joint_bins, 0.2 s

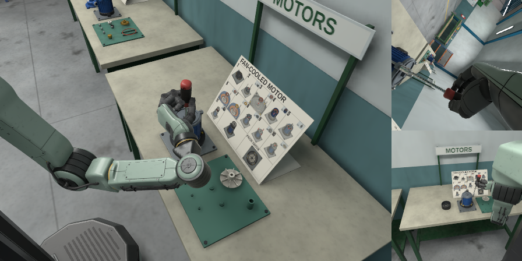R joints 52 23 86 106 -110 -152, 556 -204 300, 90 43 5, -43 89 15, 21, tips 21 37 148, 32 74 150, 9 79 149, -14 51 68. Torso joints 690. Base. Camera 149 -704 835, 46 51 -72, 74 -67 0

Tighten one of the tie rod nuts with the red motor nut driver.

125 123 136 126 136 129 14 128 128 128 128 128 128 128 128 128 128 128 128 128 128 128 128
